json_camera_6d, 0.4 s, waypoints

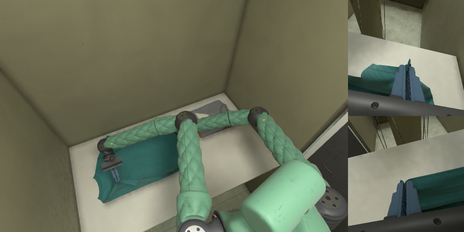R 110 287 1413, 34 94 0, -91 33 -23, 4. L -328 369 1214, 34 94 1, -91 33 -23, 4. Base. Camera 1404, -2 -61 -79
{"right": {"position": [0.110, 0.287, 1.413], "rotation": [0.218, -0.075, -0.973, -0.915, 0.332, -0.230], "gripper": 0.004}, "left": {"position": [-0.328, 0.369, 1.214], "rotation": [0.224, -0.070, -0.972, -0.913, 0.333, -0.234], "gripper": 0.004}, "base": [0.000, 0.000, 0.000]}

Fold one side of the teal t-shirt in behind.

{"right": {"position": [0.119, 0.316, 1.410], "rotation": [0.250, 0.014, -0.968, -0.915, 0.330, -0.232], "gripper": 0.000}, "left": {"position": [-0.308, 0.420, 1.208], "rotation": [0.256, 0.017, -0.966, -0.913, 0.332, -0.236], "gripper": 0.000}, "base": [0.000, 0.000, 0.000]}
